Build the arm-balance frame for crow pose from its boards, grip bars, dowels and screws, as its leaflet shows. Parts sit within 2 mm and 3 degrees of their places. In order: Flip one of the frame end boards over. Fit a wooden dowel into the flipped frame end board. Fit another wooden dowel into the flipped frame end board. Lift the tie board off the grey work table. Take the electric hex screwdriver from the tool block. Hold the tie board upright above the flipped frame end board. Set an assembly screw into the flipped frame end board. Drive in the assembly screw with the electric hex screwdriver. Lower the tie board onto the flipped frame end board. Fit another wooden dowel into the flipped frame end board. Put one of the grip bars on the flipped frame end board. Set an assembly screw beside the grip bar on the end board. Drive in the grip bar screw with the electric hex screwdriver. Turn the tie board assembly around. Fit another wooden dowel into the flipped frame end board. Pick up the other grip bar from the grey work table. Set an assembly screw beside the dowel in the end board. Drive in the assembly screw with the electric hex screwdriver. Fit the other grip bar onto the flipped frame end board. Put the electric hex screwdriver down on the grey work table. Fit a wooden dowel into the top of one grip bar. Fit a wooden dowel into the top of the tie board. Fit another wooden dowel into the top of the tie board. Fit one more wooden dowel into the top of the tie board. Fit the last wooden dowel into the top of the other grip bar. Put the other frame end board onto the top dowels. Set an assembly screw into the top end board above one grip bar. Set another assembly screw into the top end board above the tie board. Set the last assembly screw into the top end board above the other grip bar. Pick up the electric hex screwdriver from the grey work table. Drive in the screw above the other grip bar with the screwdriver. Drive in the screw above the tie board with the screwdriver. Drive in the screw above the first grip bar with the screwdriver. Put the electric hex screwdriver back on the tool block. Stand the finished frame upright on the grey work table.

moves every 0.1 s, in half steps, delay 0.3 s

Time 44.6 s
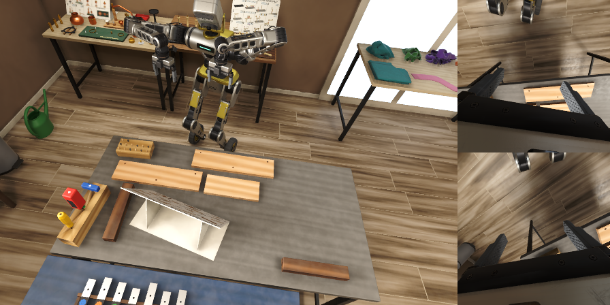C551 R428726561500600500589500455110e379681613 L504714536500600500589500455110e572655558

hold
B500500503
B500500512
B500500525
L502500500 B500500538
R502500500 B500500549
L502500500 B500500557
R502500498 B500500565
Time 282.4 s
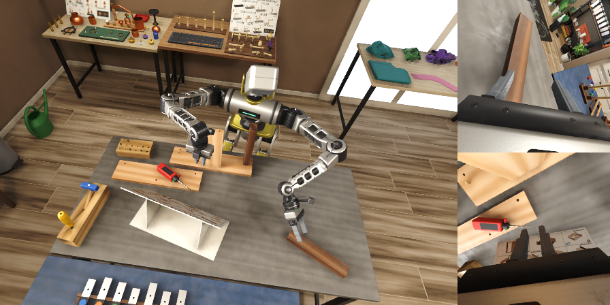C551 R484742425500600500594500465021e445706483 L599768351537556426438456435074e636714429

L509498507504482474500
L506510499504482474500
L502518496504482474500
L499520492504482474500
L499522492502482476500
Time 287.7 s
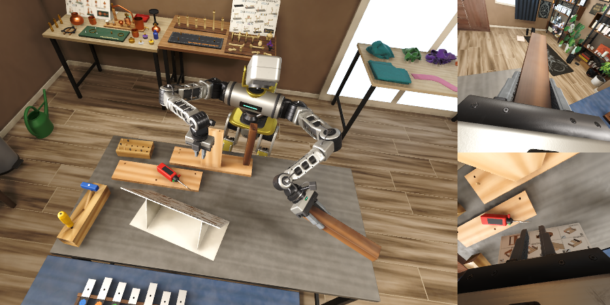C551 R484728425500600501594500465021e446692483 L606722349576535445441500419052e619692425

R500462500e500460500 L500458500e500460500
R500460500e500460500 L500458500e500460500
R500460500e500460500 L500458500e500460500
R500460500e500460500 L500458500e498460500
R500462500e500462500 L498460500e498460500
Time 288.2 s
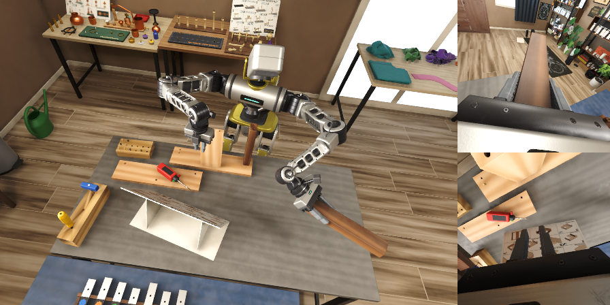C551 R484716425500600501594500465021e446681483 L606711349576535444441500419052e619680425

R500468502e498464500 L498466502e500464498
R500480502e496472500 L500476502e500472498
hold
hold
hold
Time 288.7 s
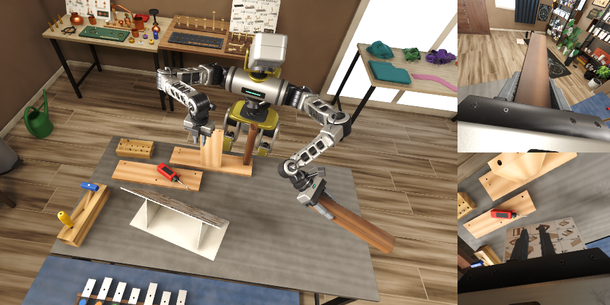C551 R484706425500600501594500465021e446670483 L606700349576535444441500419052e619670425

hold
hold
R500498500 B500500501
B499500504
B498500511
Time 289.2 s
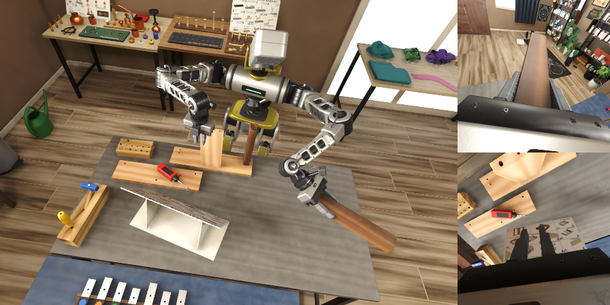C551 R484705425500600501594500465021e445669483 L606699349576535445441500419052e619668425

B497500519
B496500526
L502498500 B495500533
B493500540
R502500500 L502498502 B492500547
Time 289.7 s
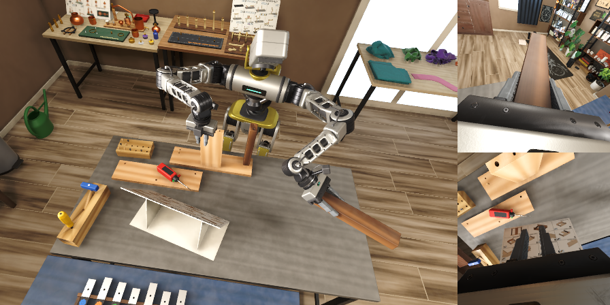C551 R487705424500600501595500468021e447669480 L612699351577535447443500418052e622668428

B492499553
B491499558
L500496500 B490499563
R500498502 B489500567
B488500572
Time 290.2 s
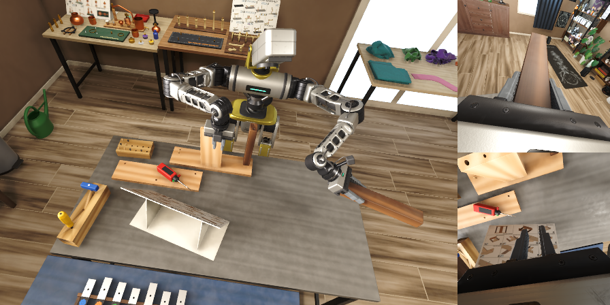C551 R506705418500600501599500484021e457669467 L640699367585535460457500410052e638668444

L500498502 B488499575
B488499578
R500500500 B487499580
B487499582
L500496502500498498500 B487499583
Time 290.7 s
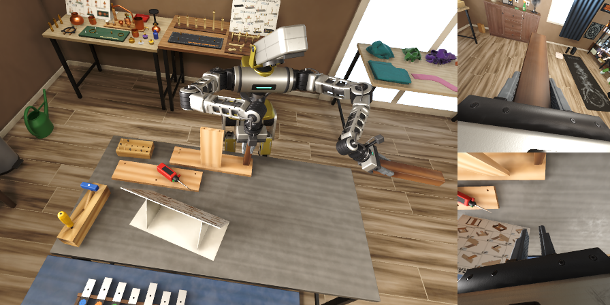C551 R537705415500600501599500510021e476669450 L680699401592535484482500402052e658668475

B487499583
L498498500 B486499582
B487499581
B487499580
B488499577
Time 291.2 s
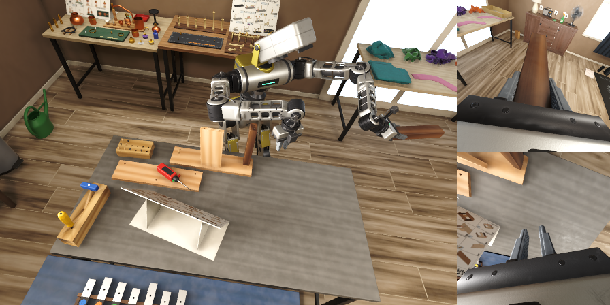C551 R573705422500600501592500540021e505669436 L713699453593535514515500401052e669668516

B488499573
B489499570
B489499566
L500498498 B490500561
B491500555
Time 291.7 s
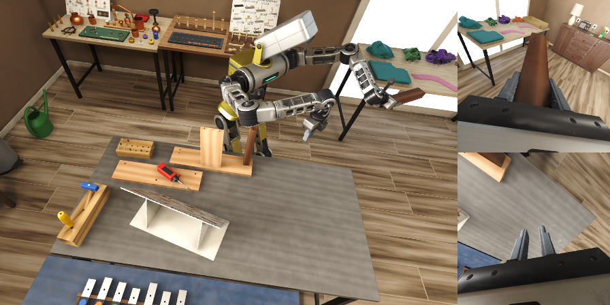C551 R603705439499600500576500566021e534669433 L728699510585535540543500410052e668668558

R498500498 B493500549
L498496496 B493499543
B494499536
B495500529
L500498498 B497500522
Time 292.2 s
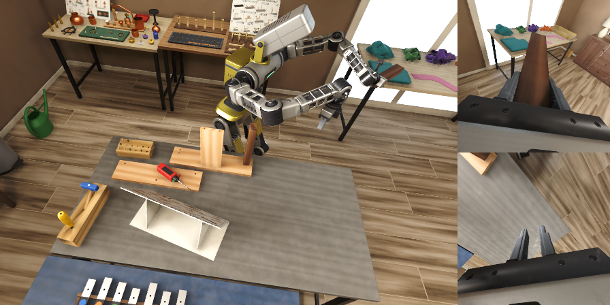C551 R622705458499600500559500581021e556669436 L729699555574535558562500422052e659668587

B498500515
R498500498 L500498496502502498500 B499500508
B497500499
R498498498 B491500489
B481501478
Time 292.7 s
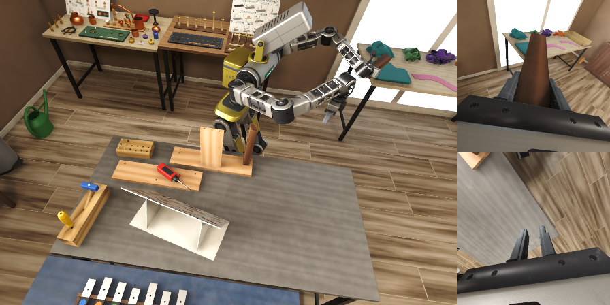C551 R629705467499600500550500586021e566669439 L725699574567535566570500428052e652668600

L496494498 B471501467
L496494498 B463501457
R496500498 B456502448
B449503440
L498496500 B443503434
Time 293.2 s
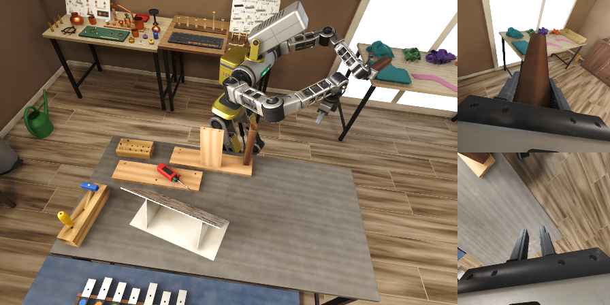C551 R618705466499600500555500583021e553669441 L720700567571534561565500424052e649668597

R496498502 B438504429
B436505425
L498498500 B434505422
B434505422
B434505423
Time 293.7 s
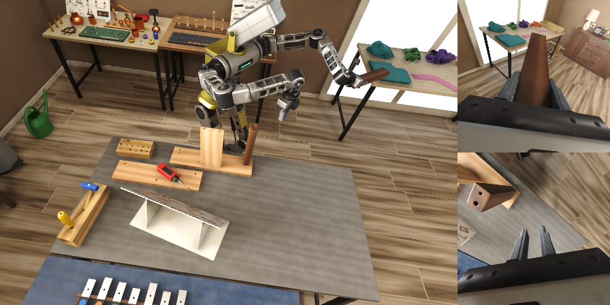C551 R572705468500600501573500568021e503669459 L695699542584534543546500411052e633668588

B437504425
B440504429
B445503435
L502500502 B451503442
B458502450
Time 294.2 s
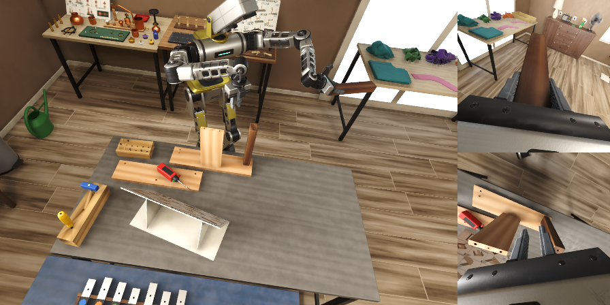C551 R518705485500600500590500544021e449669497 L657699521592534517518500402052e611668583

B465501460
R502500500 L502498500 B474501470
L502498500 B483501480
R504500498 L504500500 B493500491
L504500500
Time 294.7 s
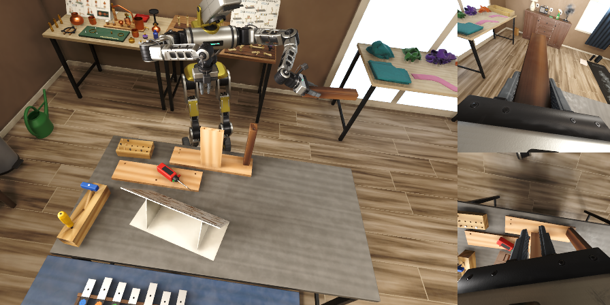C551 R484705507500600500597500524021e419669533 L627699513594534497497500400052e595668583

R502502498
hold
hold
hold
L498498500
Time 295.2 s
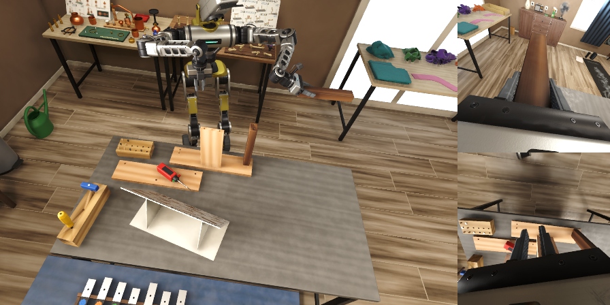C551 R479705511500600501598500521021e415669539 L623699512594534494493500400052e593668584

hold
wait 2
B505500495
B517500486
B530499474
R497504494 L497502492 B542499463
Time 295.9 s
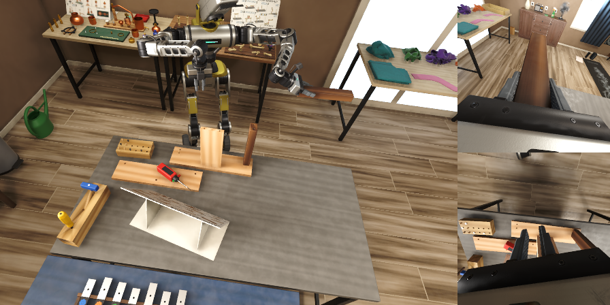C551 R479705512500600501598500521021e415669540 L623699512594534494493500400052e593668584

L495500494 B552498455
B558497449
B561497447
L498498498 B561497447
B557497450
